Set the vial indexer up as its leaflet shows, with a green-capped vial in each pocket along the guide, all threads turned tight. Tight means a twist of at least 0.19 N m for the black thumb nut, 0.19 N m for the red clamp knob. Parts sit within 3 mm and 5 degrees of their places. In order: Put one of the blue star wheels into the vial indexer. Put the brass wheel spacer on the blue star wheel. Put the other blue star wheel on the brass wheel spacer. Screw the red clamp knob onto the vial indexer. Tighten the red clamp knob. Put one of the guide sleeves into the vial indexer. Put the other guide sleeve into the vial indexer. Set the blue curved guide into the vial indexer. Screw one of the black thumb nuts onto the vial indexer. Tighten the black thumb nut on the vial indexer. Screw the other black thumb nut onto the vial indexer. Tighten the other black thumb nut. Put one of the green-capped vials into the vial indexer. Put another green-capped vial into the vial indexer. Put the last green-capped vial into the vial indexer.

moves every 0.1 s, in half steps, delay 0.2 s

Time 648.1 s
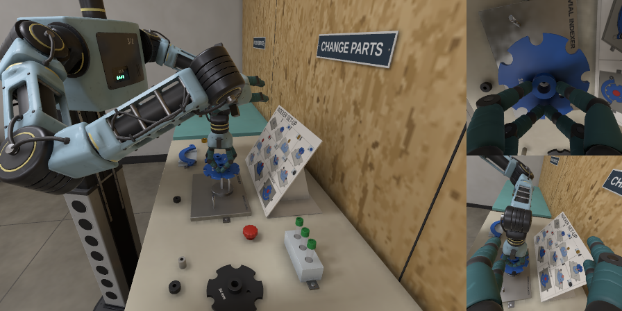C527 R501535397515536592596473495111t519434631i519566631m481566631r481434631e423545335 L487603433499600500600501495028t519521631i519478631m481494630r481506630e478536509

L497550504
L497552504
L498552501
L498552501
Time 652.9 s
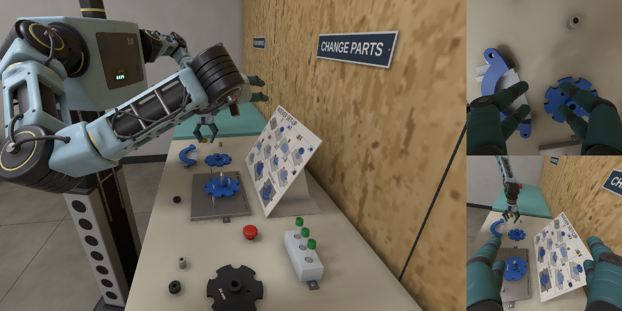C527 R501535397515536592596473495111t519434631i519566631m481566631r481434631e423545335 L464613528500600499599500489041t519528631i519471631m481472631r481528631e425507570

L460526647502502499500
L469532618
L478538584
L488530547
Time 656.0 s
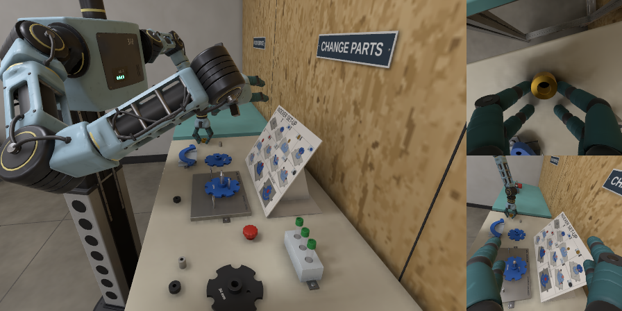C527 R502535398515536592596473495111t519434631i519566631m481566631r481434631e424546335 L456630562499600500599501487031t519523631i519476631m481479631r481521631e423507570

Lm500504500r500496500
Lm500504500r500496500
Lm500504500r500496500
Lm500504500r500496500
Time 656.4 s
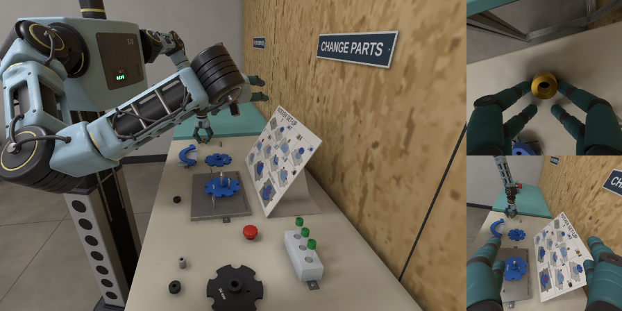C527 R502535398515536592596473495111t519434631i519566631m481566631r481434631e424545335 L456630562499600500599501487033t519524631i519475631m481484631r481516631e423507570

Li500499500m500504500r500496500
Lm500504500r500496500
Lm500504500r500496500
Lt500497499i500504499m500503499r500497499
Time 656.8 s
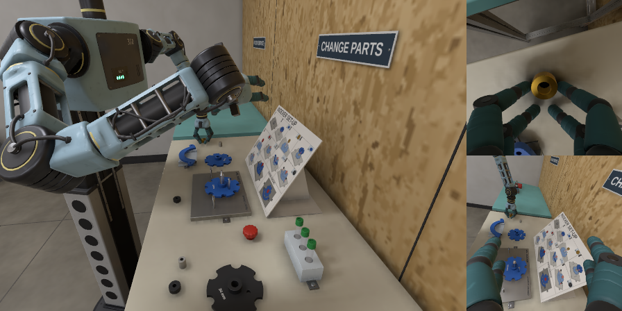C527 R502535398515536592596473495111t519434631i519566631m481566631r481434631e424545335 L456630562499600500599501487033t519524631i519475631m481487631r481513631e423507570

Lt500493498i500510498m500507497r500493497
Lt500489497i500516496m500512494r500488494
L499496498t500491498i500513497m500509496r500491496
L499480498m500507497r500493497
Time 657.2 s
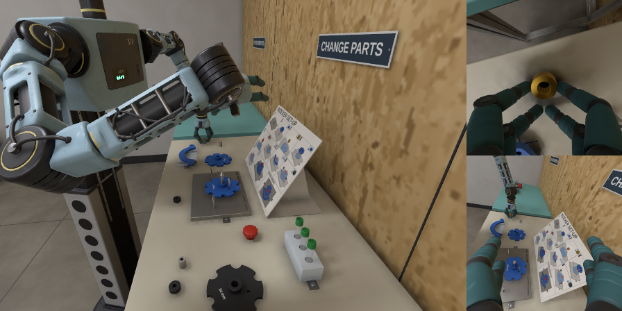C527 R502535398515536592596473495111t519434631i519566631m481566631r481434631e424545335 L456630562499600500599501487029t519522631i519477630m481492629r481508629e423507570

L499462498i500513497m500507497r500493497
L497450499t500492498i500514496
L497448499m500508497r500492497
L497462499t500491497i500515495m500508496r500492496
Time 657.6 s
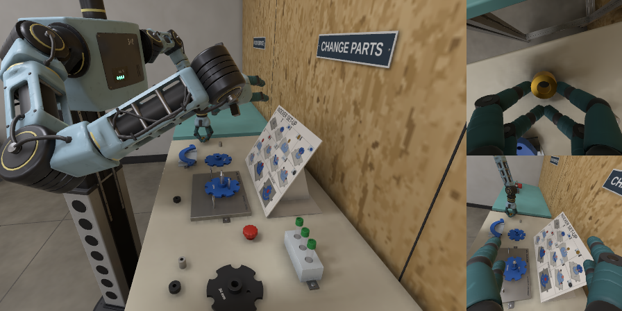C527 R502535398515536592596473495111t519434631i519566631m481566631r481434631e424545335 L456627562499600500599501487028t519521631i519477631m481494629r481506629e422505570

L497476499
hold
hold
hold
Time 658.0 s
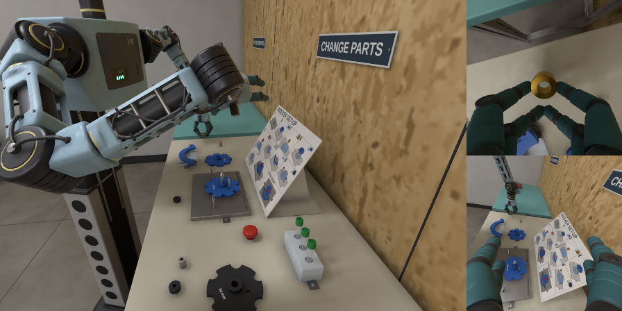C527 R502535398515536592596473495111t519434631i519566631m481566631r481434631e424545335 L456622562499600500599501487028t519521630i519477631m481494629r481506629e417501570

hold
L502482478502502499500
L507468453502506499500e484496499
L517458412502514499500
L524460377500524500500
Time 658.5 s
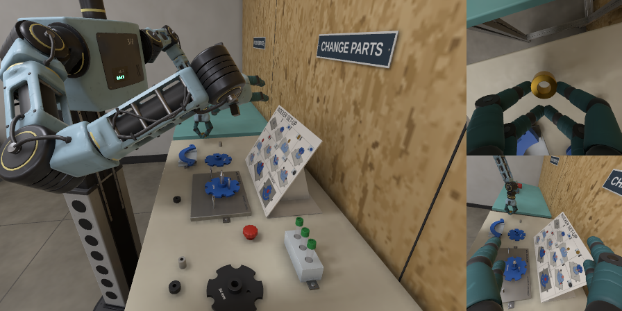C527 R502535398515536592596473495111t519434631i519566631m481566631r481434631e424545335 L456621562499600500599501487028t519521630i519477631m481494629r481506629e417501570

L530466349500536500500
L534470336500548500500
L534472329500554500500
L534474329499558498500
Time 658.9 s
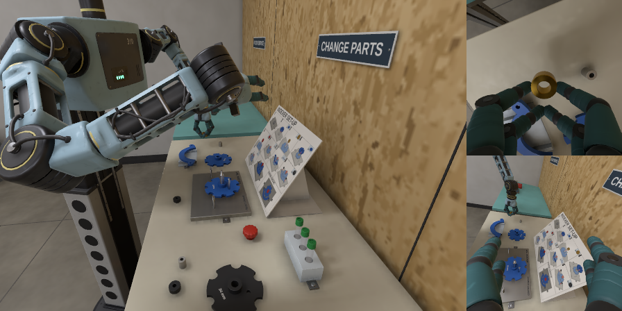C527 R501535398515536592596473495111t519434631i519566631m481566631r481434631e424545335 L459616546499600500597501477028t519521630i519477631m481494629r481506629e417501570

L533474329501560497500
L533474329501562497500
L533472329501562497500
L534470327500560500500e632578433
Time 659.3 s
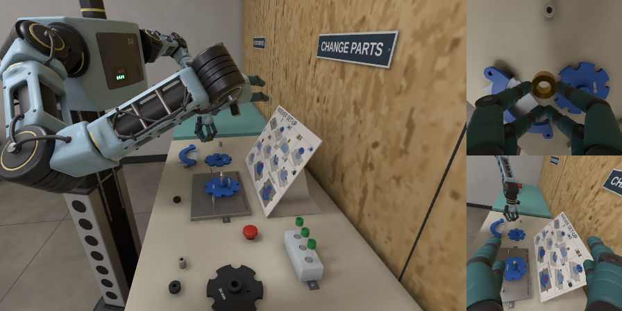C527 R502535398515536592596473495111t519434631i519566631m481566631r481434631e424545335 L465611517500600501584501446028t519521630i519477631m481494629r481506629e434513568

L533468329500560500500
L533468329499560498500
L531466330499562498500
L531466330499562498500
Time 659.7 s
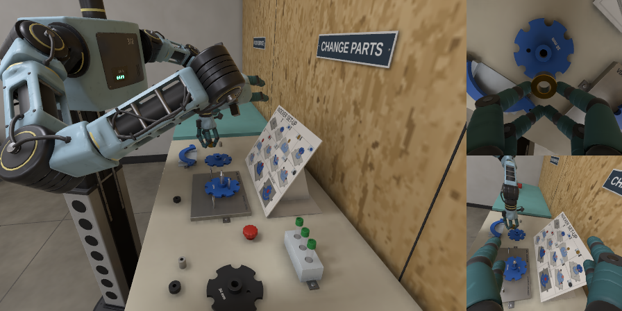C527 R502535398515536592596473495111t519434631i519566631m481566631r481434631e424545335 L471607491500600502562501422028t519521630i519477631m481494629r481506629e454525556

L533464329499560498500
L533466329499558498500e596520346
L532468332499548498500
L529476340499538498500
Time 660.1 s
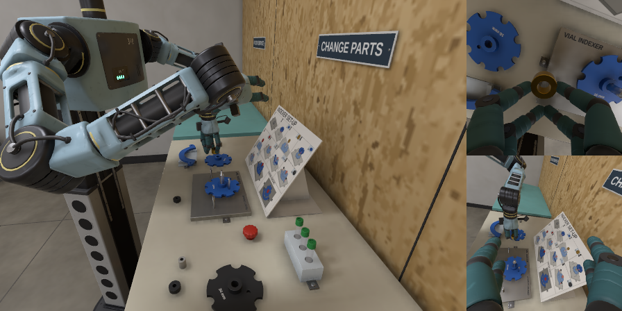C527 R502535397515536592596473495111t519434631i519566631m481566631r481434631e424545335 L476603465501600502534501406028t519521630i519477631m481494629r481506629e471532535

L523492371499526498500
L514510407
L506514447
L501512477
